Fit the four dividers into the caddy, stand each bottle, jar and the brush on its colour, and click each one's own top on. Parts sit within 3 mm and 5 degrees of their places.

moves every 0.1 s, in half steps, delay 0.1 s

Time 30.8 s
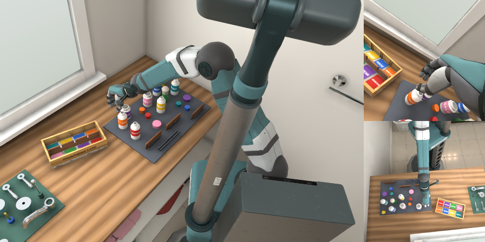C549 R455717453488599496434495575020t515529625i524565626m507564626e531606395

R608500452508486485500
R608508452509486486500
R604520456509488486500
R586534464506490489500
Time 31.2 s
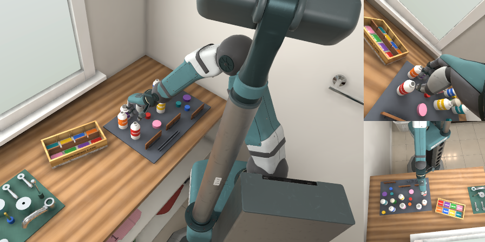C549 R480718442499600503426497567020t515529625i524565626m507564626e544596387

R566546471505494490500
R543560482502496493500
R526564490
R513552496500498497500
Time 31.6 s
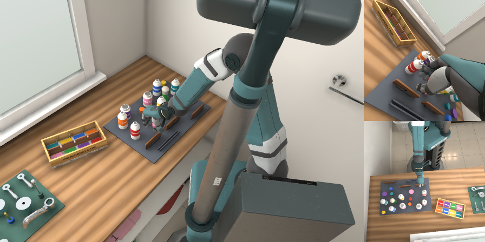C549 R491727437504600506423499564020t515529625i524565626m507564626e543596389

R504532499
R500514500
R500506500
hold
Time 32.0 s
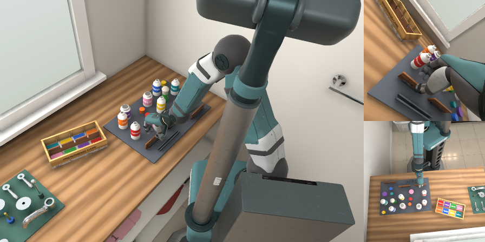C549 R493734436505600506422500563020t515529625i524565626m507564626e539601393

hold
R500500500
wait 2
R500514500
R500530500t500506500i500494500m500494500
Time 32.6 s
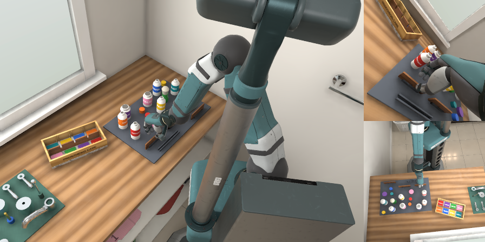C549 R493736436505600506422500563020t515529625i524565626m507564626e539601394

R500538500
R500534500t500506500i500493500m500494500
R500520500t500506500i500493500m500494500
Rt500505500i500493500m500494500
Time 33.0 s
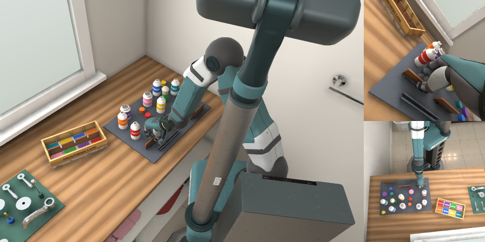C549 R493742436505600506422500563008t515535625i524558626m507558626e535605397

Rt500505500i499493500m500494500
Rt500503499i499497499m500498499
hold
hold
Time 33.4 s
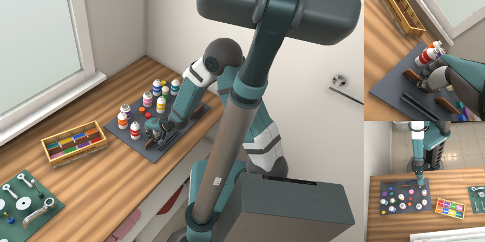C549 R493742436505600506422500563002t515537625i524554626m507554626e535606398

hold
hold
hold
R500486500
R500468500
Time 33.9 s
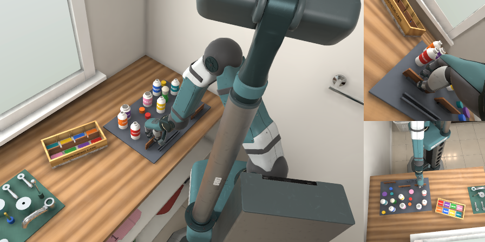C549 R493742436505600506422500563002t515537625i524554626m507555626e535606398

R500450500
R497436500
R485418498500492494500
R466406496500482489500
